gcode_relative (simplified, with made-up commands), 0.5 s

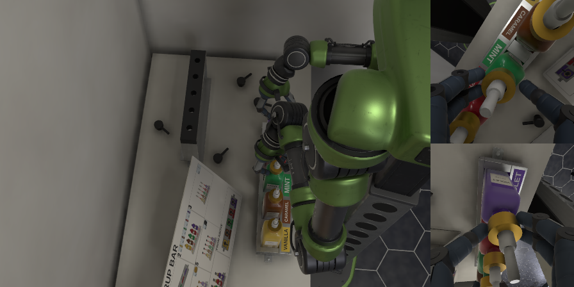R 220 -121 189, -22 20 -95, -88 -46 10, 32, tips 0 -24 145, 12 25 147, -12 25 147. L 183 53 191, -22 1 -98, 71 68 -15, 41, tips 0 29 145, 12 -29 147, -12 -29 146. Base. Camera 176 617 1548, 13 -39 -91, -96 -29 -1

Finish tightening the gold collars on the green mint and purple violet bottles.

T1 G91 G1 X-0.5 Y0.6 Z-0.6 A0.0 B0.0 C8.5 S36.2
T1 M100 (thumb) 0.0 -8.1 1.4
T1 M100 (index) 0.0 7.9 1.1
T1 M100 (middle) 0.0 7.4 1.1
T2 G91 G1 X0.0 Y0.0 Z0.0 A0.0 B0.0 C0.0 S32.5
T2 M100 (thumb) 0.0 -3.8 0.0
T2 M100 (index) 0.0 4.4 -0.9
T2 M100 (middle) 0.0 3.8 0.0
